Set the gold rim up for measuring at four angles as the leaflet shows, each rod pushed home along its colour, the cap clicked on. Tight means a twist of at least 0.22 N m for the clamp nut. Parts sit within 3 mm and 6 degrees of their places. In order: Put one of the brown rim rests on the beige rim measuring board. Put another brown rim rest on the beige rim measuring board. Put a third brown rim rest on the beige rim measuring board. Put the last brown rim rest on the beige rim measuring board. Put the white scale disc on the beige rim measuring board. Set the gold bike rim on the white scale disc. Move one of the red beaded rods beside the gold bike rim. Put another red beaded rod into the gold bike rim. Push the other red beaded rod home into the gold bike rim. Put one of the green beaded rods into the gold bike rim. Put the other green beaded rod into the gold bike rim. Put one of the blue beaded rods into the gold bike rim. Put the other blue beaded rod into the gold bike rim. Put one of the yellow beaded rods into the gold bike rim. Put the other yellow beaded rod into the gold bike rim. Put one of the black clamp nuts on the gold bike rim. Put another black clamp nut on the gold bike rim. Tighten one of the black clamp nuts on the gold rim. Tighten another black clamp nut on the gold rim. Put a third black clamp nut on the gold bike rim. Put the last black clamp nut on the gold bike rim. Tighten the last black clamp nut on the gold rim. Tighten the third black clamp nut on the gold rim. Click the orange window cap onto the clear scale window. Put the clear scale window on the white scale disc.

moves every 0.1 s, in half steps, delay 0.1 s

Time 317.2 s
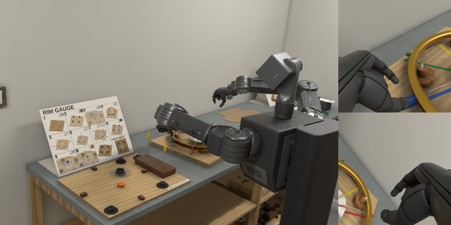C519 R569642708494592539427469561014t512520604i513559605m506536562r492534556l482532550e665609668 L510680693541588525548502412014t512480604i513441606m505464562r492466555l482467550e509622589

R473582578 L490434485500528537500e498454490
R470584576 L491434484498528538500
R473584578502500499500 L491434482498528538500
R473580573 L491436482498528538500
R480560553 L489436483498528538500
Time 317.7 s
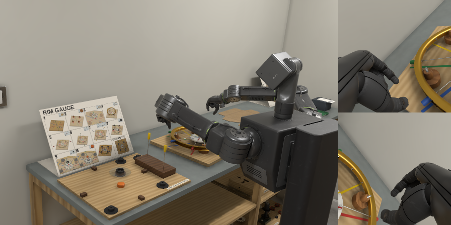C519 R564658723494592538427470562014t513520604i513559605m506536562r492534556l482532550e656616671 L508668691522596519530512405014t512480604i513441606m505464562r492466555l482467550e508613587

L489436483500528537500
L489436483500528537500
L493438483500528537500
L495454487500520526500
L496474491
